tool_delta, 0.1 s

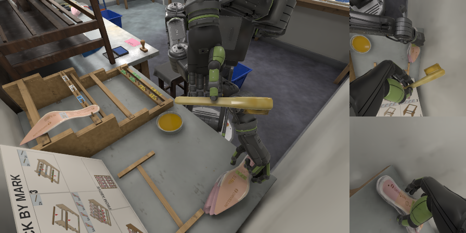R 220 531 242, -27 92 -27, 74 3 -67, 62, tips 16 8 124, 23 85 125, 6 85 125, -10 40 66, -21 39 60. L 77 227 254, -3 36 -93, -21 -92 -34, 4, tips 13 -38 123, 21 -55 126, 4 -58 125, -14 -58 120, -28 -65 110. Base. Camera 1387, -1 75 67, 100 1 0

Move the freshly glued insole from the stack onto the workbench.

R500500500500500500477t502514500i498490500m498491500r500500499l500500500 L500500500500500500496t501489496i500508498m500501501r501502499l500500500
